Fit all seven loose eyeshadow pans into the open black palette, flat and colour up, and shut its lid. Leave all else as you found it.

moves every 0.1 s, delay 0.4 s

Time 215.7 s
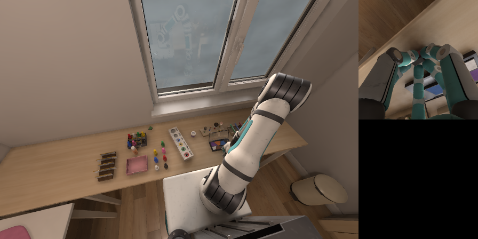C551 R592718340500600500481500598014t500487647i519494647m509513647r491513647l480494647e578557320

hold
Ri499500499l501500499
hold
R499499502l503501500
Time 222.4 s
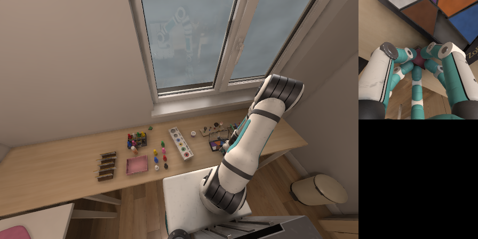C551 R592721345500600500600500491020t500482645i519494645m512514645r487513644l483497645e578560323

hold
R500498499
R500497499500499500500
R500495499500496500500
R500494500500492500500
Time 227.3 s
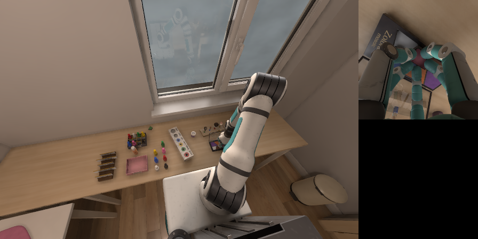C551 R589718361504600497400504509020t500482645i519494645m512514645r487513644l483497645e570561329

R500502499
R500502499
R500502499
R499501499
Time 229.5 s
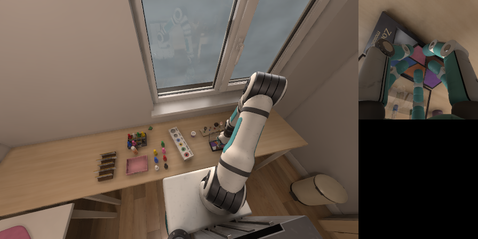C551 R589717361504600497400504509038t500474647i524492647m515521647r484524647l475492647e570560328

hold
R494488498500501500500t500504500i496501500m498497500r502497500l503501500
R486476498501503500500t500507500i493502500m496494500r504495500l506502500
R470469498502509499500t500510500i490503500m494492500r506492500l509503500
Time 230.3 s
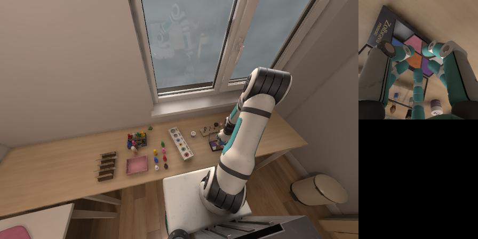C551 R584708361504600497401505512030t500478647i522493647m514519647r486519647l477493647e566554324

R440499502506524501500t500501500i498501500m499499500r501498500l502500500
R444500501506524502500t500501500i499500500l501500500
R448500501505523502500m500501500
R450500502505522503500
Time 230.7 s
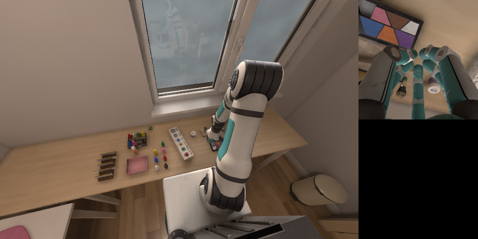C551 R560701361506600502409504541015t500485647i515495647m509512647r491513647l485495647e552546318

R451499503506523503500
R451499504506524503500
R450499506506524504500
R449498509506525504500
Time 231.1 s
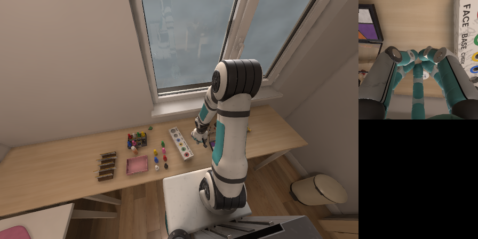C551 R537701362507599508428499569012t500486647i513496647m508511647r491512647l486495647e538545317

R447498511506527505500
R444498513507529505500
R441497514508530506500
R439496514508530507500
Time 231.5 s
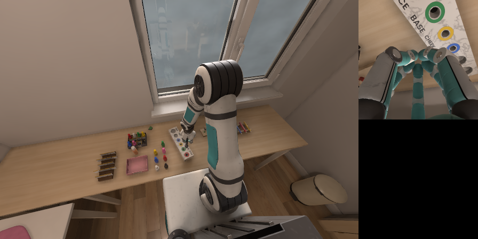C551 R516700365507599515456490589012t500486647i513496647m508512646r491511647l486495647e527545316

R437496515508531508500
R436496516508531509500
R437497516508530509500
R437497516508529509500
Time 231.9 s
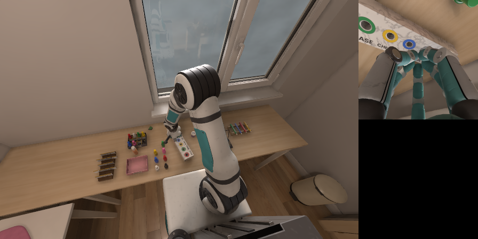C551 R491699371508597522497478598012t500486647i513496647m508512646r491511647l486495647e514548315

R438497518508528509500
R442500526507526509500
R448504535507525509500
R459510544507523509500
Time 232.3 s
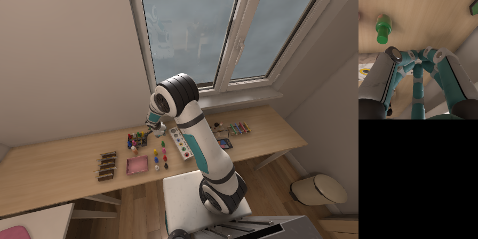C551 R464698378508595529542470586012t500486647i513496647m508512646r491511647l486495647e501555315

R471516549507520509500
R487521543505515507500
R499524530504511505500
R506521518503506503500
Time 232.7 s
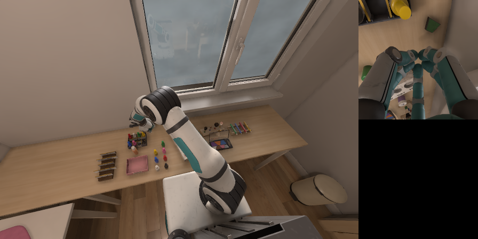C551 R439699390509593536574470560012t500486647i513496647m508512646r491511647l486495647e489567317

R508515510
R505508504
R503502501
hold
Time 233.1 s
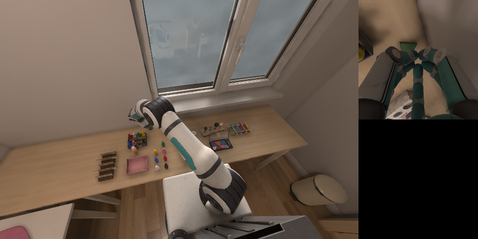C551 R434709406510591539587473541012t500486647i513496647m508512646r491511647l487495647e484584325

hold
hold
hold
hold
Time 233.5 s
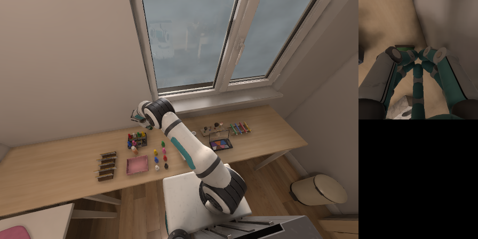C551 R435712408509591540588473540012t500486647i513496647m508512646r491511647l487495647e484588327

R502498500
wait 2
R501499499
hold
R501501499500500501500
R501507499
R502513499
R502514499
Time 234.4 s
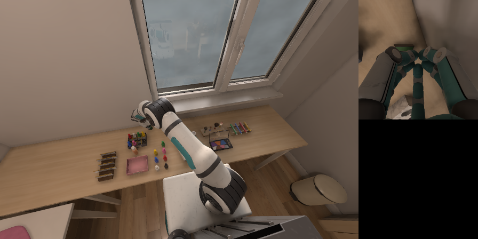C551 R436712408509591540587473540012t500486647i513496647m508512646r491511647l487495647e484588328

R501512499
R501510499
R502507499
R502502499500500501500
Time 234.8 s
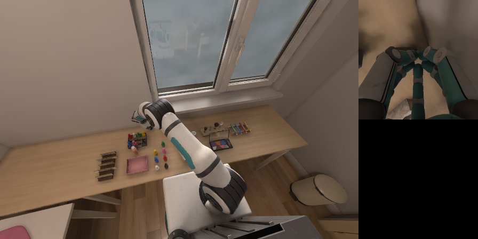C551 R436716408509591540588474540012t500486647i513496647m508512646r491511647l487495647e484590328

R503500497499501501500
R504500495499504501500
R506500493498507501500l497499502
R509499490497509501500
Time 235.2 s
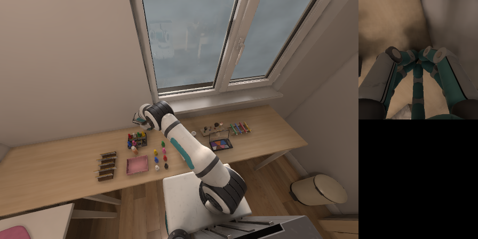C551 R436720408508591540588474540012t500486647i513496647m508512646r491511647l488496646e483593329

R511499488497510501500l496498502
R511500486497508501500l496498502
R511500486497505501500l496498502
R511499486498502501500l495498503
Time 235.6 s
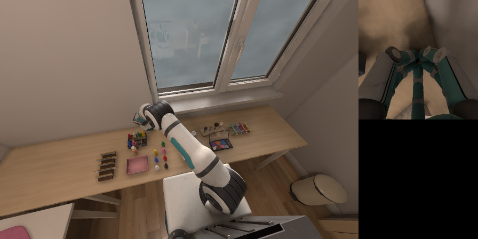C551 R437720406510592537591476535012t500486647i513496647m508512646r491512647l489497645e483592329

R511499487499501502500
R511500486l494498503
R511500486499500501500
R511500486l494498503
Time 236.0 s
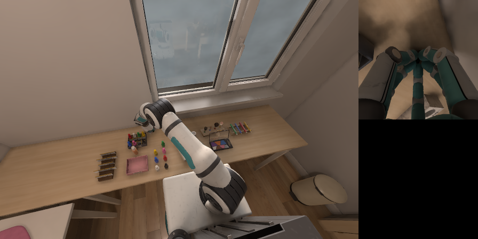C551 R442720400512594532594479526012t500486647i513496647m508512646r491512647l489496645e484589328

R510500488l493497503
R507500490
R505499493
R503495497l493497504
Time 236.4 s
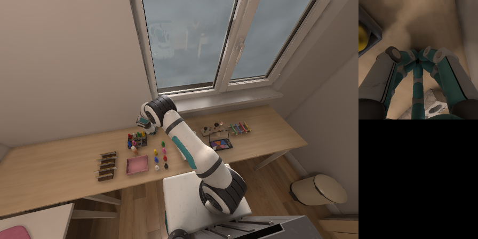C551 R446720395510594531595481526012t500486647i513496647m508512646r491512647l488496646e485584327

R502493499t500497500i503499500m502502500r499502500l491497503
R501494499t500494500i506498500m504505500r497505500l489497502
R500496499t500491500i509497500m506507500r495507500l491498499
R500496500t500490500i510497500m507509500r494509500l494498498
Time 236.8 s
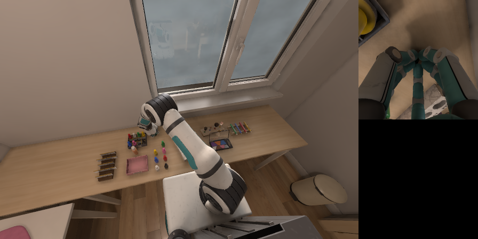C551 R448720391510594531595481526012t500486647i513496647m508512646r491511647l487495646e486581326

R501495500499496499500l498499498
R501495500495485497500l499500499
R501495500491475495500
R501495501489470495500
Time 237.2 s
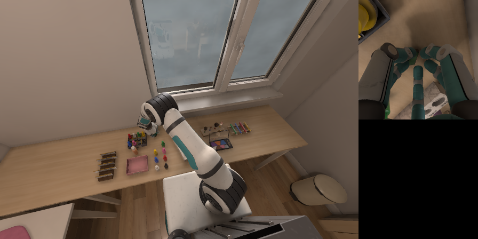C551 R448718391510595531595481526025t500479647i519494647m512516646r488516647l476492648e487579325

R501496500489469496500
R500496500489468497500
R500496499489466497500
R499497500490466498500
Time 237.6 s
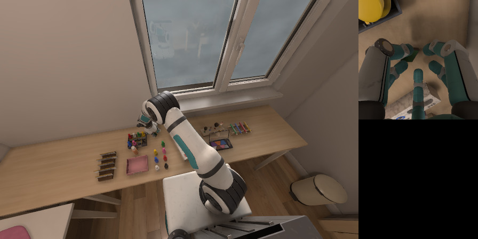C551 R448716391508596525584480551037t500474647i525492647m516522646r485522647l474492647e488579326

R499497500490466500500
R499498500491469501500
R499498499494476501500
R500499499496484501500
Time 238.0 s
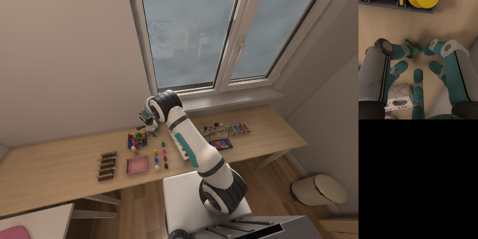C551 R448715391504599512550487586037t500474647i525492647m516522646r485522647l474492647e490579329

R500498499497490501500
R500499499499494501500
R501499499
R501499499500500500500
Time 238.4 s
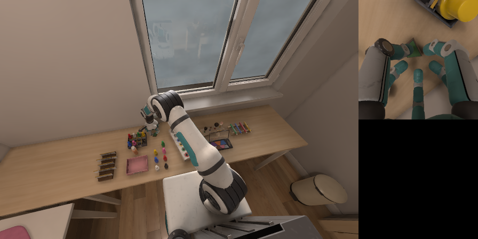C551 R446715391501600502512498599037t500474647i525492647m516522646r485522647l474492647e492581331

hold
hold
R504507496500499500500t500502500i498501500m498498501r501498500l502501500
R506516493t500503499i496501498m498497499r503496498l505501498
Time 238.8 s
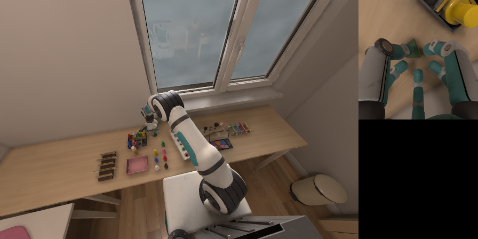C551 R446715391500600500505500600037t500474647i525492647m516522646r485522647l474492647e492582332

R506517494t500501500i499500500m500499500r501498500l502500500
R503513497m500499500
R501506499i501500501l499500501
hold
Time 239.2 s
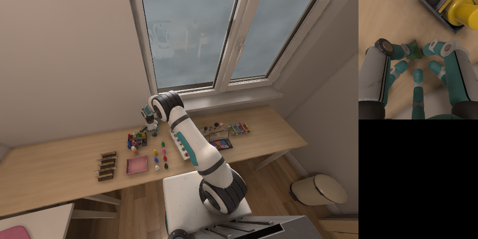C551 R447717390500600500504500600036t500475647i524492647m515521647r485521647l475492647e492582332

hold
Rt500503500i497501500m498498500r502497500l504501500
Rt500505500i495502500m497496500r503496500l505502500
Rt500505500i495502500m497496500r503495500l505502500
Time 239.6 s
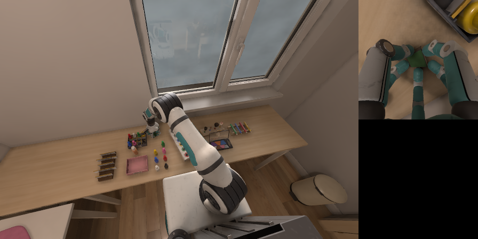C551 R448722389500600500504500600033t500475647i524492647m515520647r486520647l476492647e491586333

Rt500500499i499500500m499500500r503495500l501500500
Rt500503498i495501497m497496497r503496497l506502497
Rt500506497i491502495m494493495r505493495l510503495
hold
Ri494501497m496496498r503496497
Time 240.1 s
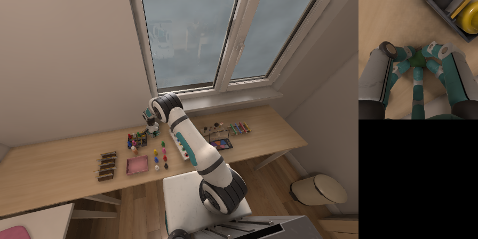C551 R448722389500600500504500600028t500478647i521494648m514518647r487517648l478493648e491585333

Ri493501497m495496497r503496498
Rt500502499i492501496m495495497r504495497l508503496
Rt500503499i491502496m494494496l509503496
R501500499t500504498i490502495m494493496r505494496l510503495
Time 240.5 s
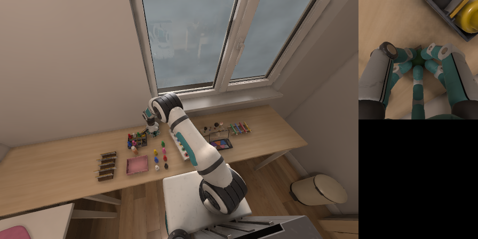C551 R448722389500600500504500600020t500483645i519495646m512515645r490513645l482494646e491585333

hold
R501499499
hold
R501498499
R501496499
R501493499
R501493500
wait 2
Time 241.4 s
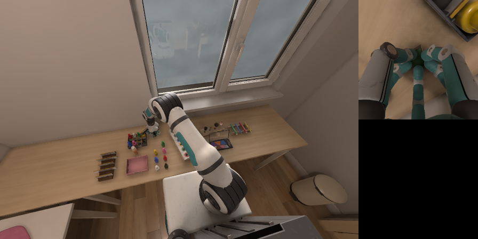C551 R448721389500600500504500600018t500483645i517497645m513512645r490514645l482494646e491585333

R501499499
hold
R503492498
R507481495
R515468491500496500500
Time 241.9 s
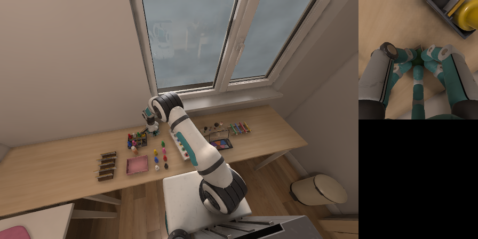C551 R448720389500600500504500600018t500483645i517497645m513512645r490514645l482494646e492584332

R526458486500489500500
R540461483500484500500
R553473481499480500500
R562486481499478500500
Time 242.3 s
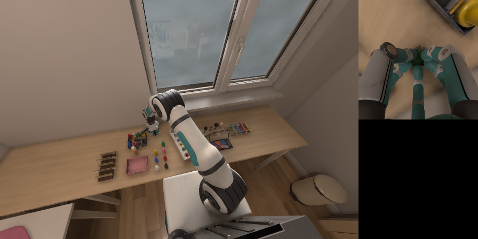C551 R450715388500600500504500600018t500483645i517497645m513512645r490514645l482494646e493580331

R565494482500476500500
R566498482500474499500
R567499482500473499500
R567499482500472499500
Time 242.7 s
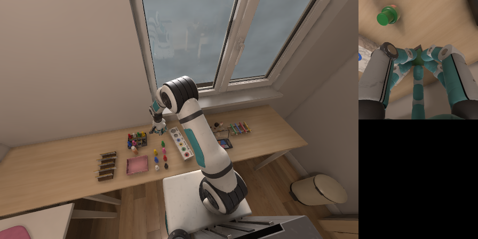C551 R467701381499600500479500598018t500483645i517497645m513512645r490514645l482494646e503563325

R566499482500471499500
R566500482500470499500
R567500483500470499500
R567499486500470499500
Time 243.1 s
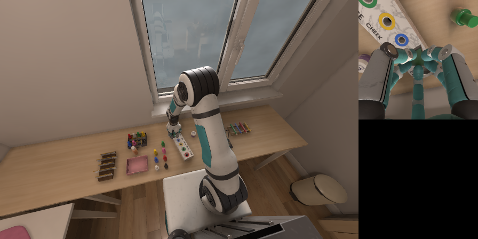C551 R495700374499600500444499583018t500483645i517497645m513512645r490514645l482494646e516553323

R568499489500470499500
R568499492500471499500
R569500494500471499500
R569500495500471499500
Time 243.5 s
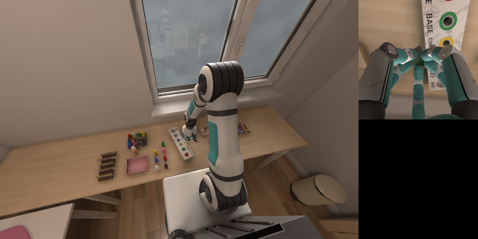C551 R523701367499600500414499551018t500483645i517497645m513512645r490514645l482494646e530548320

R569499496500472499500
R569499496500474499500
R569500496500475499500
R566504496500477499500
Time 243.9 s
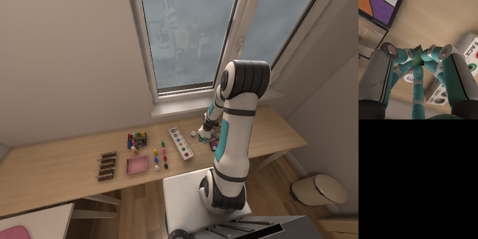C551 R551701363499600500401499511018t500483645i517497645m513512645r490514645l482494646e545546319

R562511496500479499500
R549521497500483499500
R530529498500488499500
R513529499500493499500
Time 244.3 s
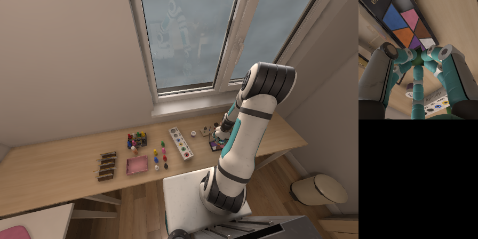C551 R580701362499600500404499473018t500483645i517497645m513512645r490514645l482494646e560548318

R504522500
R501512500
R500505499
hold
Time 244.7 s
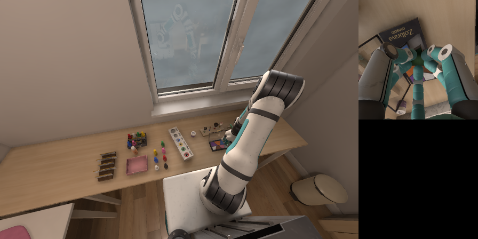C551 R597711360499600500412499453018t500483645i517497645m513512645r490514645l482494646e573555321

hold
hold
hold
R499499499
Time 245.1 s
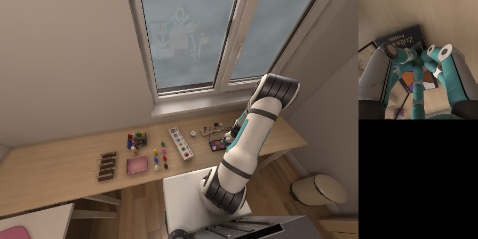C551 R598716361500600500412500452018t500483645i517497645m513512645r490514645l482494646e576560325

R498499499
hold
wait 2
R500502499501499500500
R500504499502499499500
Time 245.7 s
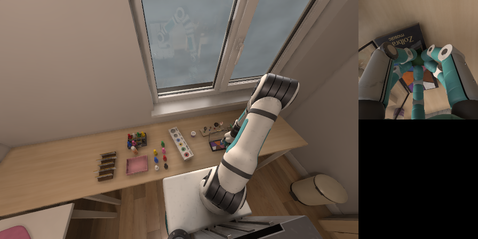C551 R597716361500600500412500452018t500483645i517497645m513512645r490514645l482494646e576560325

R500505499
R500504499
R500503500
R499501500
hold
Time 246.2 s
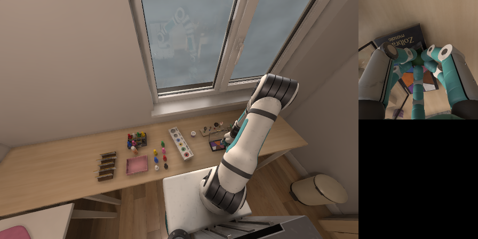C551 R597717361501600502413501451018t500483645i517497645m513512645r490514645l482494646e576561325

hold
R500501499
R500502499
R500502499
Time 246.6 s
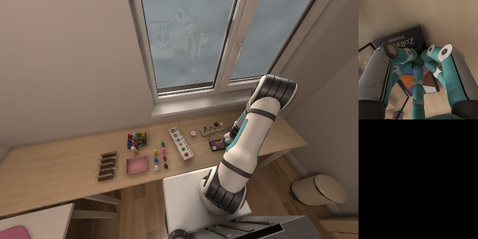C551 R597718361501600502413501451018t500483645i517497645m513512645r490514645l482494646e576562326

R499502499
hold
R499500499
hold
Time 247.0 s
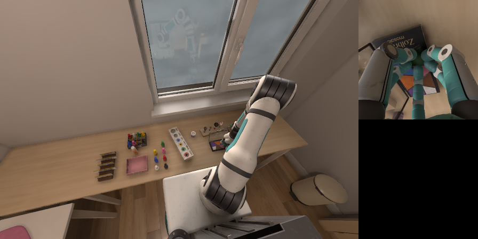C551 R597719361501600502413501451018t500483645i517497645m513512645r490514645l482494646e576562326

hold
Rt500503499i493499497m494497497r504495497l509503496
Rt500499500i498498499m497501499r500499499l503502498
Rt500495501i504496501m500506501r497504501l497500500
Rt500493502i506495502m502508502r495506502l495499501
Ri507495502m503508502r495507502l495499501
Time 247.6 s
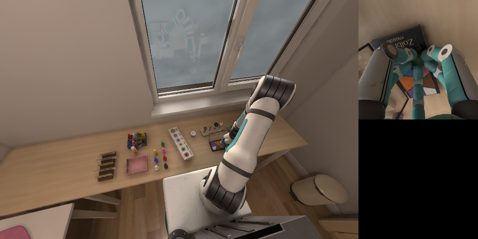C551 R597720361501600502413501451018t500483645i517497645m513512645r490514645l482494646e577563327

Rt500497501i504498501m502504501r497504501
R499498499t500498500r498504501l496498500
R499494499r498503501
R500489499t500498500i502499500m501502500r498503500l497499500
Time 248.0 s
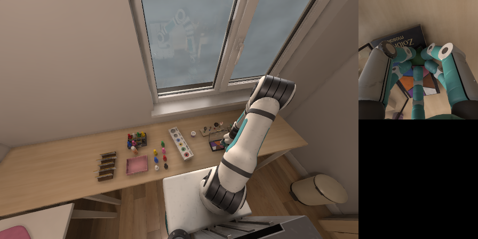C551 R597720361501600502413501451025t500478646i520494645m512516645r488516645l480494646e577563327

R500485498t500498500r499501500
R500487499m501501500l499500500
R500493499i501500500
hold
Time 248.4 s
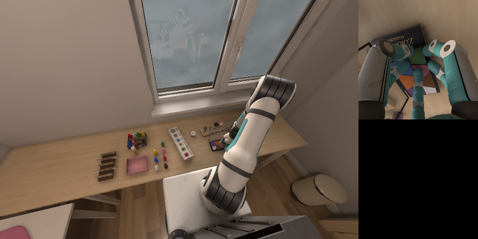C551 R597719361501600502413501451034t500475647i524492646m514520647r485521647l476492646e576562326

hold
hold
R500494499t500496500i503499500m502503500r498503500l497499500
R500489499t500493500i507498500m504506500r496506500l493498500
